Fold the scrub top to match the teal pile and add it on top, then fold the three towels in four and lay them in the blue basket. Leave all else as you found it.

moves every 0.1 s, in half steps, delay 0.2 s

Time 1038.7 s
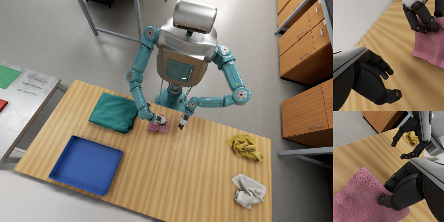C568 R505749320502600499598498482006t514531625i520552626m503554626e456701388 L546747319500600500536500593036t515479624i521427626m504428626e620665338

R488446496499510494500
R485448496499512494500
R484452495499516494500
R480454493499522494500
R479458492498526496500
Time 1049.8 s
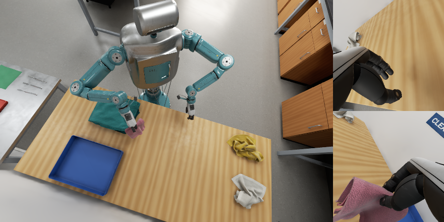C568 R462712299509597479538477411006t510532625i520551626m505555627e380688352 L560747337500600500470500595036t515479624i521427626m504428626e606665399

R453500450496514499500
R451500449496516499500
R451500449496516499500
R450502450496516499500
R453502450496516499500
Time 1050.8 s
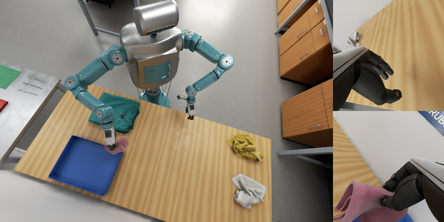C568 R435713271503595470511470405005t508533624i520551626m505555627e374683356 L560747337500600500470500595036t515479624i521427626m504428626e606665399

R454502448497512500500
R454504448496512499500
R454506448496514499500e512506487
R454506448497514500500
R454506448496512502500
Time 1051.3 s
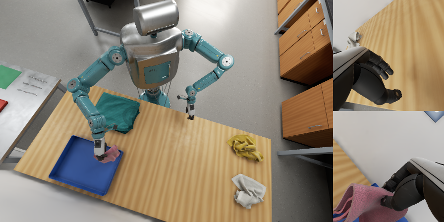C568 R421714256500595468499468405005t508533624i520551626m505555627e377685353 L560747337500600500470500595036t515479624i521427626m504428626e606665399

R454508448496512502500
R455508447497512500500
R455510447496512499500
R458512446494514501500
R458516446496516502500
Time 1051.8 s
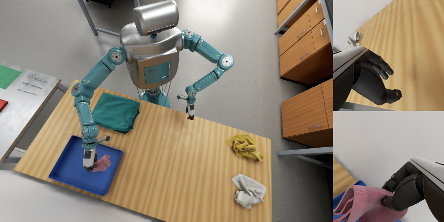C568 R409716242496594466489466407005t507533624i520550626m505556627e383688348 L560747337500600500470500595036t515479624i521427626m504428626e606665399

R461520446496516502500
R467532451494514501500
R472544457497510500500
R479554467499508502500
R486560475497506500500
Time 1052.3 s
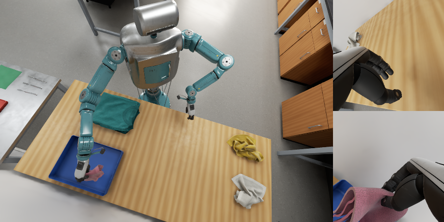C568 R398723228491593464477463410005t507533624i520550626m505556627e394690340 L560747337500600500470500595036t515479624i521427626m504428626e606665399

R493554482497504500500
R496538489
R498520496
hold
hold
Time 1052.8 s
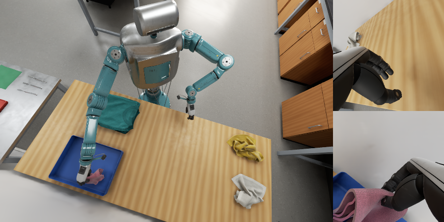C568 R395736222490593464474462411005t507533624i520550625m505556627e406691334 L560747337500600500470500595036t515479624i521427626m504428626e606665399

hold
hold
hold
hold
hold
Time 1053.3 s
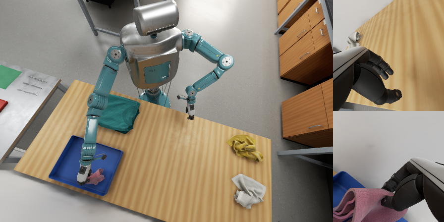C568 R395736222489593464474462411005t507533624i520550625m505556627e407691334 L560747337500600500470500595036t515479624i521427626m504428626e606665399

hold
hold
hold
hold
hold
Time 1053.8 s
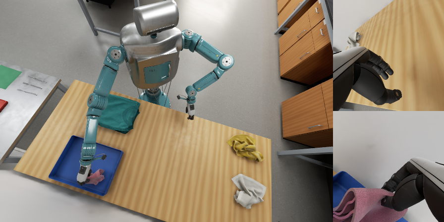C568 R395736222489593464474462411005t507533624i520550625m505556627e407691334 L560747337500600500470500595036t515479624i521427626m504428626e606665399

hold
hold
hold
hold
hold
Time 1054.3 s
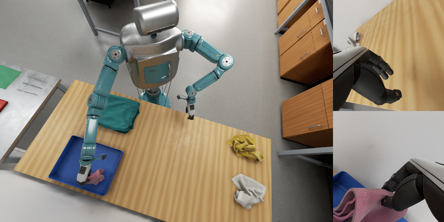C568 R395736222489593464474462411005t507533624i520550625m505556627e407691334 L560747337500600500470500595036t515479624i521427626m504428626e606665399

R502502507500504500500
R505504514500508500500
R506508522500512500500
R506512529500516500500
R507514530500516500500
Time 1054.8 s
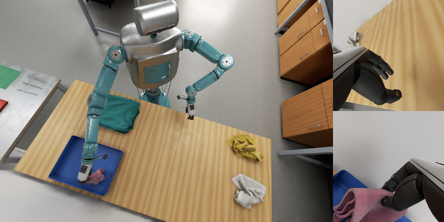C568 R396737225488593464471462412005t507533624i520550625m505556627e405693335 L560747337500600500470500595036t515479624i521427626m504428626e606665399

R507516530500514500500
R507518528500512500500
R505520526500508500500e486510515
R507524525500506500500t510523493
R507526525500508500500
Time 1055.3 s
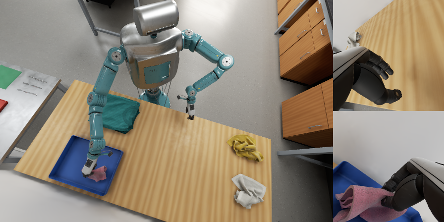C568 R398741232484592466460462417005t506533624i520550625m505556627e401699341 L560747337500600500470500595036t515479624i521427626m504428626e606665399

R508528523501508498500
R506526522503506500500
R506526522502506501500
R506528522500506500500
R506528522
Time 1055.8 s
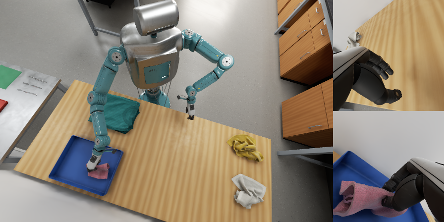C568 R399748239482593468455463419005t506533624i520550625m505556627e399703345 L560747337500600500470500595036t515479624i521427626m504428626e606665399

R506528522500504500500
R507528520
R506528519500502500500
R506528519500502500500
R506528519500502500500
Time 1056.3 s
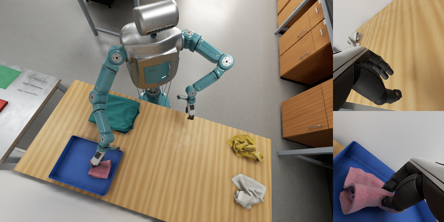C568 R401756245480593468452462421004t506533624i520549625m505556627e399707348 L560747337500600500470500595036t515479624i521427626m504428626e606665399

R505524516500502500500
R503516510500502500500
R502510504
hold
hold
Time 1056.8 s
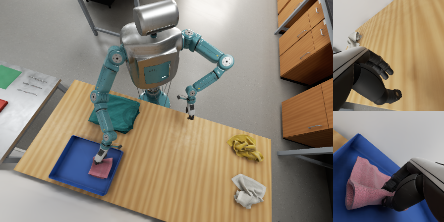C568 R402761249480593468450462422004t506533624i520549625m505555627e399710351 L560747337500600500470500595036t515479624i521427626m504428626e606665399

hold
hold
hold
R502498501
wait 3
R498494496
R497486490
R495478484499498502500
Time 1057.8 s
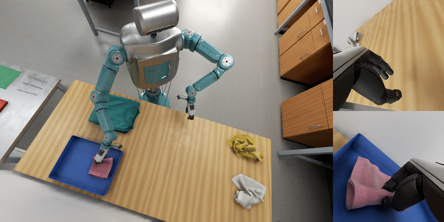C568 R402762249480593468450462422004t506533624i520549625m505555627e399710351 L560747337500600500470500595036t515479624i521427626m504428626e606665399

R494474478
R493470475496498502500
R493470475496498502500
R491472476497498500500
R492472474497496500500
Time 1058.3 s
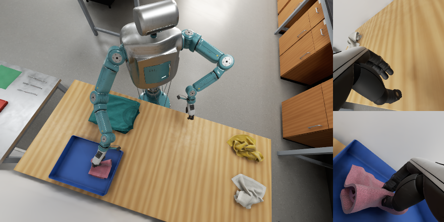C568 R401756244479592467452461421004t506533624i520549625m505556627e400708349 L560747337500600500470500595036t515479624i521427626m504428626e606665399

R492472474
R493474475498498503500
R495474474496498502500
R493474472496496502500
R493474472
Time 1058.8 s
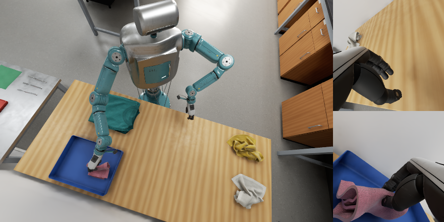C568 R399748237479591464454459421004t506533624i520550625m505556627e402704344 L560747337500600500470500595036t515479624i521427626m504428626e606665399

R495476474497498500500
R497480478497498500500
R496486485
R496492492
hold
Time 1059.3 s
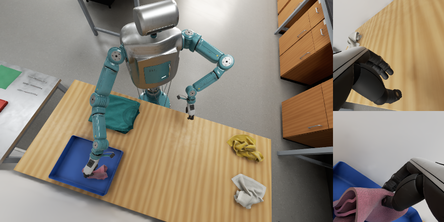C568 R397742230479590462457456421004t506533624i520550625m505556627e405700340 L560747337500600500470500595036t515479624i521427626m504428626e606665399

R500500500
hold
hold
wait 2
R492500501
R482502504
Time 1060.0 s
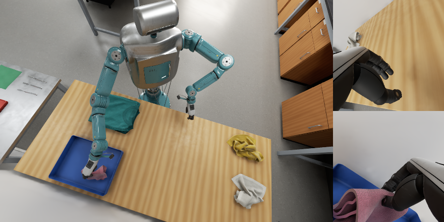C568 R397741229479590462457456421004t506533624i520550625m505556627e405700339 L560747337500600500470500595036t515479624i521427626m504428626e606665399

R471502509
R466504512
R462504514
R460504513e470494513
R460504513e472492511
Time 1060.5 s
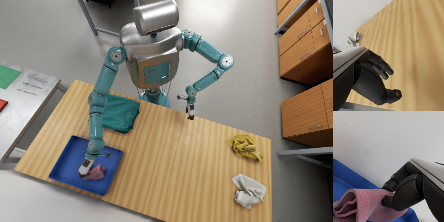C568 R390741231479590462457456421004t506533624i520550625m505556627e402700341 L560747337500600500470500595036t515479624i521427626m504428626e606665399

R462506514
R462506514
R462506514500502500500
R462506514
R462508514500504500500
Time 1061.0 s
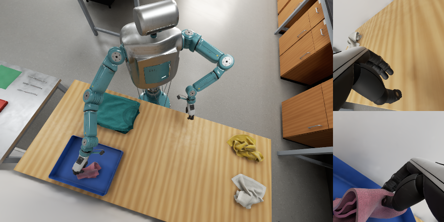C568 R380743235479590462457456421004t506533624i520550625m505556627e395698344 L560747337500600500470500595036t515479624i521427626m504428626e606665399

R464508515
R465510517500502500500
R466510519500504500500
R467510521
R471512523499504502500
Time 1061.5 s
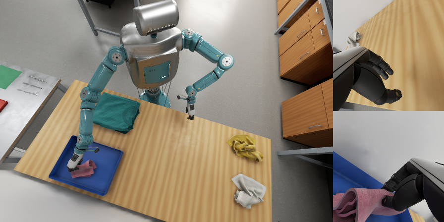C568 R370745239478590462455456422004t506533624i520550625m505556627e390698348 L560747337500600500470500595036t515479624i521427626m504428626e606665399

R472514524499504502500
R479514522500504500500
R486510515
R494504508500502500500
hold
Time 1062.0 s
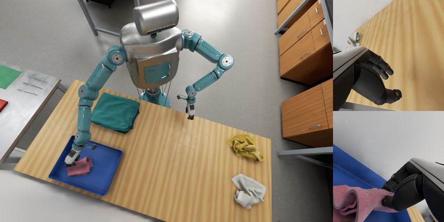C568 R363749245477590463452456424004t506533624i520550625m505556627e386699352 L560747337500600500470500595036t515479624i521427626m504428626e606665399

hold
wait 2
R498504506
R496508512
R496512519499502502500
R495514524499504502500
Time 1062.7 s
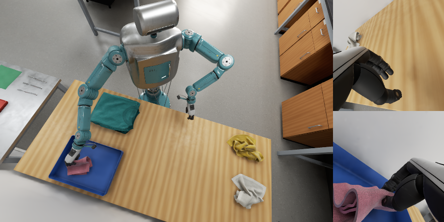C568 R362750247476590463452456424004t506533624i520550625m505556627e385699354 L560747337500600500470500595036t515479624i521427626m504428626e606665399

R495518526
R497518525498504499500
R498520526e487502518
R501520526499504502500e488502516
R499520524
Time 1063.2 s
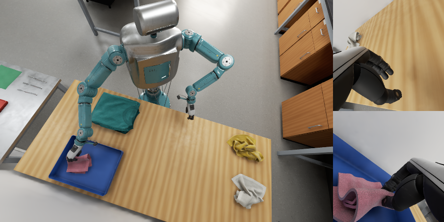C568 R361754253475589463450455426004t506533624i520549625m505556627e382700359 L560747337500600500470500595036t515479624i521427626m504428626e606665399

R502522524500504500500
R502522521
R503522520500502500500
R502518517500502500500
R503514512
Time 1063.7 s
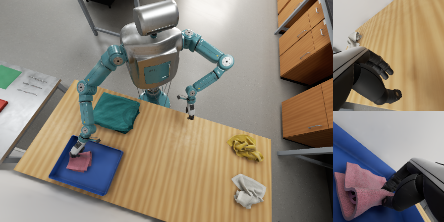C568 R361760259473589463448454428004t506533624i520549625m505556627e380702363 L560747337500600500470500595036t515479624i521427626m504428626e606665399

R502508507500502500500
hold
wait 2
Ri500505501
hold
Ri500505501
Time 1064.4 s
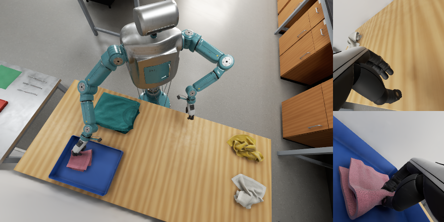C568 R362762262473589463447454429004t505533624i520549625m505556627e380703365 L560747337500600500470500595036t515479624i521427626m504428626e606665399

Ri501505501
Ri501505501
Ri501505501
Ri500505501
Ri500505500
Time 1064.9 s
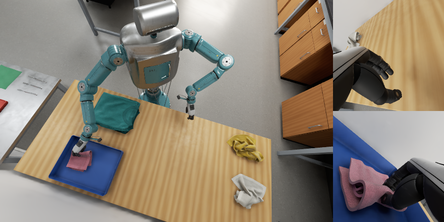C568 R362762262473589463447454429007t509537624i521561628m505558627e380703365 L560747337500600500470500595036t515479624i521427626m504428626e606665399

Ri500505500
Ri500505500
Ri500501499
hold
R498500499501500498500i500497499
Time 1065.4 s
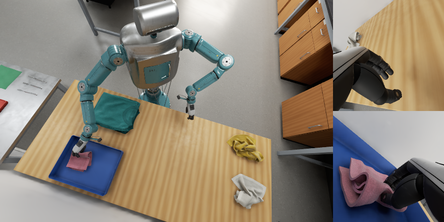C568 R362762262473589463447454429010t511539624i521568628m505559628e380703365 L560747337500600500470500595036t515479624i521427626m504428626e606665399

R499494494504498498500i500495499
R498488489505496496500
R496480482509492494500i500496499
R494474478513490492500
R492468477514490491500i500498499
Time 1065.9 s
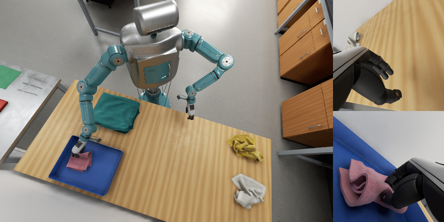C568 R362761260475590465448457427007t512539623i521564627m505559628e379702363 L560747337500600500470500595036t515479624i521427626m504428626e606665399

R492468477514490491500i500498499
R491468478513490492500
R493468480513490492500
R493466480513492492500
R494466481513492492500
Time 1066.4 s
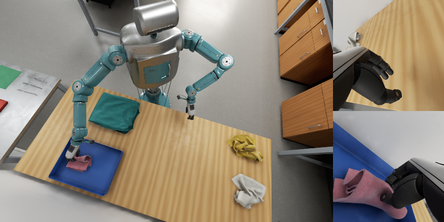C568 R360753255485595475452470417007t513539624i522563626m505558627e378694357 L560747337500600500470500595036t515479624i521427626m504428626e606665399

R495468484513492492500
R495466484513490492500
R496466485512490494500
R497464488511492496500
R497464490510492497500
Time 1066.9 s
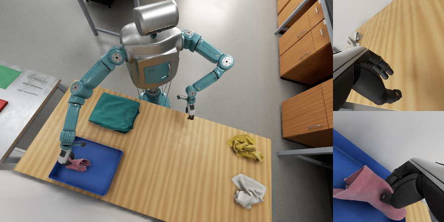C568 R358744250493599486458484411007t514539624i522563626m505558627e381688350 L560747337500600500470500595036t515479624i521427626m504428626e606665399

R497466490510492497500
R498472493507494498500
R500480497506496499500
R500490500
R500496500
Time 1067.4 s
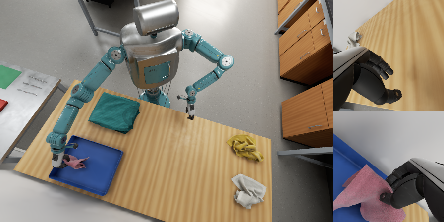C568 R358735248498600494464493407007t514539624i521563626m505558627e386683343 L560747337500600500470500595036t515479624i521427626m504428626e606665399

hold
hold
hold
hold
hold
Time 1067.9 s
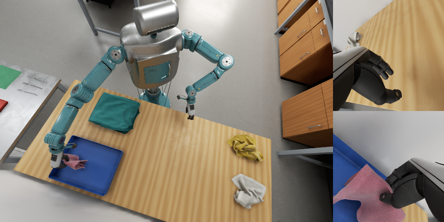C568 R358734248498600495465495406007t514539624i521563626m505558627e387682342 L560747337500600500470500595036t515479624i521427626m504428626e606665399

hold
hold
hold
hold
hold
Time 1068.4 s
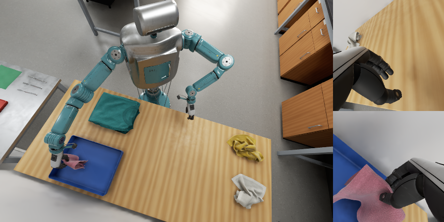C568 R358734248498600495465495406007t514539624i521563626m505558627e387682342 L560747337500600500470500595036t515479624i521427626m504428626e606665399

R499500502
R496500505 B500498502
R494500511500502500500 B499496506
R490500517501504498500 B498494509
R486500522501506498500 B497492511
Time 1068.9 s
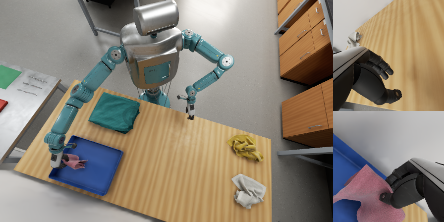C568 R358734248497600495465494406007t514539624i521563626m505558627e386682342 L560747337500600500470500595036t515479624i521427626m504428626e606665399

R485500526500506500500 B497490513
R483500530500506500500 B497489515
R482500531500506500500 B497488517
R482500534500508497500 B496486518
R480500537501508498500 B496485519
